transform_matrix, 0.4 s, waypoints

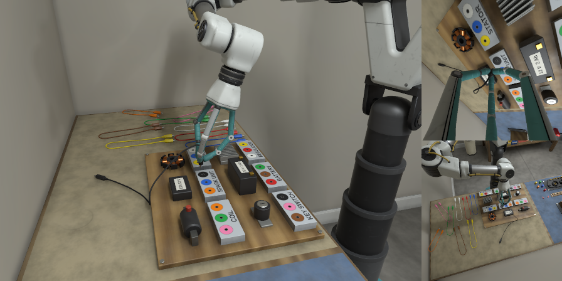R 427 -229 77, 33 -9 -94, -17 97 -15, 6, tips 0 -10 200, 7 4 198, -9 4 200. Base. Camera 785 384 474, -48 -76 -44, -85 53 0
matrix: -0.931 -0.166 0.326 0.427 -0.207 0.974 -0.093 -0.229 -0.302 -0.154 -0.941 0.077; gripper: 0.006; thumb: 0.000 -0.010 0.200; index: 0.007 0.004 0.198; middle: -0.009 0.004 0.200
base: 0.000 0.000 0.000

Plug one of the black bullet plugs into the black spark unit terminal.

matrix: -0.949 -0.168 0.267 0.420 -0.202 0.974 -0.107 -0.233 -0.242 -0.155 -0.958 0.064; gripper: 0.005; thumb: -0.001 0.004 0.195; index: -0.006 -0.007 0.192; middle: 0.010 -0.009 0.191
